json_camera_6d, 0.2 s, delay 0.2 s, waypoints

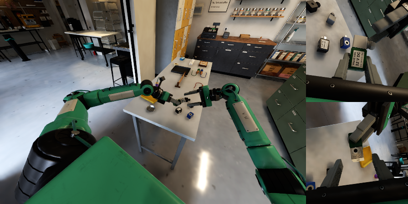R 211 -15 620, -84 17 51, -34 -90 -27, 61. L 143 3 631, 85 39 37, 34 15 -93, 30. Camera 1430, 0 -75 -66
{"right": {"position": [0.211, -0.015, 0.620], "rotation": [-0.414, 0.401, -0.817, -0.341, -0.901, -0.269], "gripper": 0.061}, "left": {"position": [0.143, 0.003, 0.631], "rotation": [0.415, -0.910, 0.001, 0.336, 0.152, -0.930], "gripper": 0.030}}

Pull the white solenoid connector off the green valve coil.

{"right": {"position": [0.185, -0.011, 0.635], "rotation": [-0.416, 0.394, -0.819, -0.325, -0.906, -0.271], "gripper": 0.048}, "left": {"position": [0.143, 0.003, 0.630], "rotation": [0.419, -0.908, 0.003, 0.343, 0.155, -0.927], "gripper": 0.020}}
